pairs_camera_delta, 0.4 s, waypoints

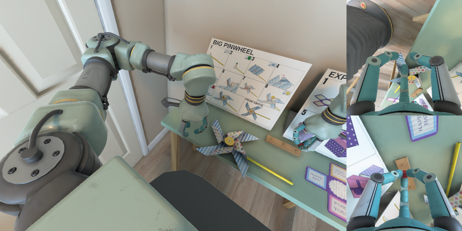R 493 108 590, 0 66 75, -99 10 -8, 8, tips 0 -12 146, 12 6 146, -9 5 146. L 62 51 558, 0 66 75, -30 -71 63, 28, tips 0 22 146, 19 -11 147, -19 -11 147. Base. Camera 578, 0 -66 -75

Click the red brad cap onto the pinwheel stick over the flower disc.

R: position x=-107 y=-25 z=-14 rotation rx=-0.1 ry=-0.1 rz=+0.0 grip=+8 thumb thumb_x=+0 thumb_y=+22 thumb_z=-13 index index_x=-28 index_y=-16 index_z=-21 middle middle_x=+26 middle_y=-14 middle_z=-20 | L: position x=+0 y=+0 z=+0 grip=+1 thumb thumb_x=+0 thumb_y=+0 thumb_z=+0 index index_x=+0 index_y=+0 index_z=+0 middle middle_x=+0 middle_y=+0 middle_z=+0 | base forward=+0 left=+0 turn_left=+0.0
